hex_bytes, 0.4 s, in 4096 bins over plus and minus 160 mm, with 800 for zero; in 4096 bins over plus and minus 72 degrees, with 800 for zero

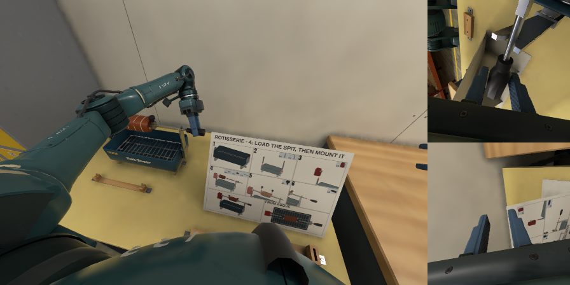R 427 234 200, 9 65 76, -8 76 -64, 30. L -64 382 450, 21 79 -57, 18 54 82, 33. Base. Head 18 44. Camera 594, 0 69 72, 100 0 0

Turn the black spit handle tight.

800800800800800800BB07F681381D55F7F18F8B43800800800800800
